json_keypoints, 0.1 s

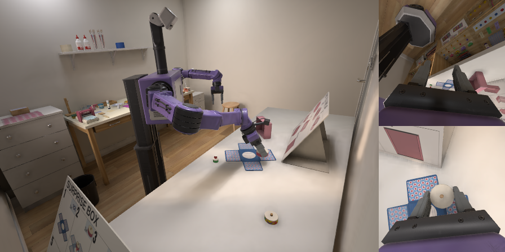R 551 -242 66, 50 -1 -86, -3 -100 0, 54. L 360 344 160, 0 -43 -90, 100 0 0, 56. Camera 321 -1076 552, -13 92 -37, 99 10 -9
{"right": {"points": [490.2, -240.8, 169.6, 551.6, -205.0, 66.0, 549.7, -279.1, 65.9]}, "left": {"points": [360.3, 395.6, 268.6, 397.8, 344.4, 159.9, 321.8, 344.4, 160.3]}}

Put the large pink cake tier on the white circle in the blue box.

{"right": {"points": [449.7, -194.1, 167.3, 510.7, -160.1, 63.6, 508.9, -230.5, 63.3]}, "left": {"points": [360.3, 395.8, 268.4, 397.8, 344.7, 159.7, 321.9, 344.6, 160.1]}}
